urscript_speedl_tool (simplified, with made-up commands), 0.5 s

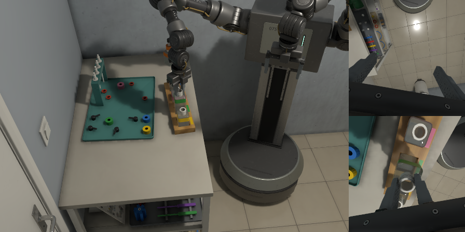R -17 1141 1306, -1 100 0, 78 0 63, 28. L 386 890 1115, 0 100 0, 94 0 -35, 110. Base. Camera 1289, -3 71 71, 100 4 0

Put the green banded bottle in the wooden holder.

right: speedl(in_tool([0.001, -0.001, -0.002, 0.01, 0.01, 0.00]), a=5)
right: rq_move(144)
left: speedl(in_tool([0.000, 0.000, 0.000, 0.00, 0.00, 0.00]), a=5)
left: rq_move(0)
set_base([0.000, 0.000, 0.000])
